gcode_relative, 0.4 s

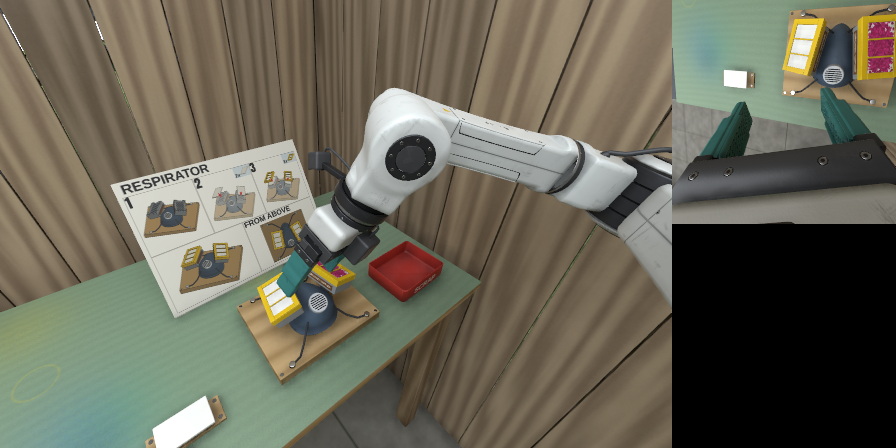R 727 -73 231, 41 26 -88, 7 -97 -25, 80. Base. Camera 500 129 527, 54 -61 -57, -75 -66 0

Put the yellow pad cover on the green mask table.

G91 G1 X38.7 Y-80.3 Z-35.9 A3.7 B-5.9 C-4.2 S80.0
